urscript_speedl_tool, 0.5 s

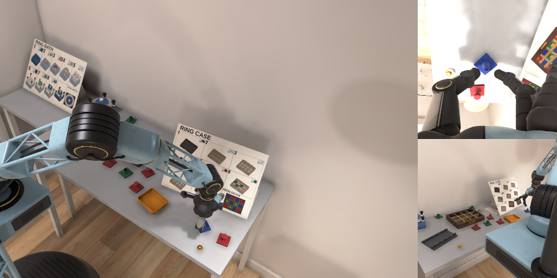R 105 1125 799, 5 99 12, 34 -13 93, 30, tips 0 -28 176, 30 125 157, 0 25 178, -30 124 157. Camera 1987, 7 65 75, 99 -11 0

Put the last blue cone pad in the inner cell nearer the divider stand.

speedl(in_tool([0.003, -0.005, 0.039, 0.00, 0.00, 0.01]), a=5)
rq_move(232)
set_thumb([0.000, 0.010, 0.000])
set_index([0.000, 0.000, 0.000])
set_middle([0.000, -0.012, 0.000])
set_ring([0.000, 0.000, 0.000])
